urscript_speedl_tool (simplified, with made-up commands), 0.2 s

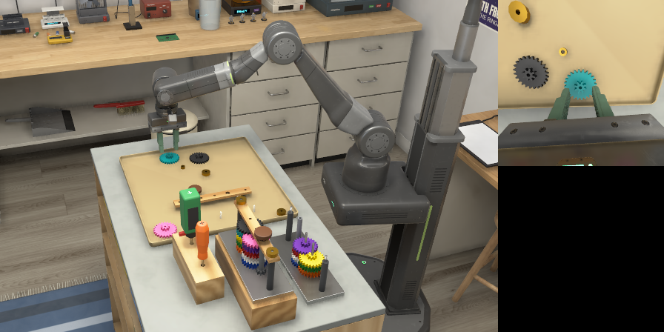R -222 1032 1683, 0 100 0, -92 0 -39, 36. Base. Camera 1084, 2 55 84, 100 -3 0

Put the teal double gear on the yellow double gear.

speedl(in_tool([-0.007, -0.005, 0.064, 0.00, 0.00, 0.00]), a=5)
rq_move(171)
set_base([0.000, 0.000, 0.00])
